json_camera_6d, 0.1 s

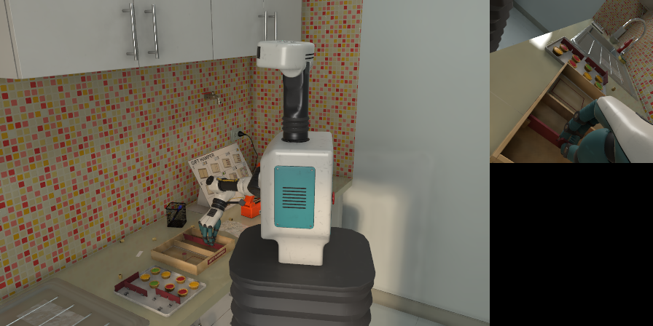R -139 327 1762, -6 98 21, -53 14 -84, 0, tips 15 40 124, 24 54 125, 7 54 125, -10 43 56, -22 42 51. Base. Camera 860, -2 -96 -29
{"arm": {"position": [-0.139, 0.327, 1.762], "rotation": [0.846, 0.161, -0.508, -0.529, 0.144, -0.836], "gripper": 0.000, "thumb": [0.015, 0.040, 0.124], "index": [0.024, 0.054, 0.125], "middle": [0.007, 0.054, 0.125], "ring": [-0.010, 0.043, 0.056], "little": [-0.022, 0.042, 0.051]}, "base": [0.000, 0.000, 0.000]}

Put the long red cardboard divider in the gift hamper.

{"arm": {"position": [-0.139, 0.333, 1.764], "rotation": [0.847, 0.161, -0.507, -0.529, 0.145, -0.836], "gripper": 0.001, "thumb": [0.016, 0.053, 0.120], "index": [0.023, 0.050, 0.123], "middle": [0.006, 0.048, 0.122], "ring": [-0.010, 0.043, 0.056], "little": [-0.021, 0.041, 0.051]}, "base": [0.000, 0.000, 0.000]}
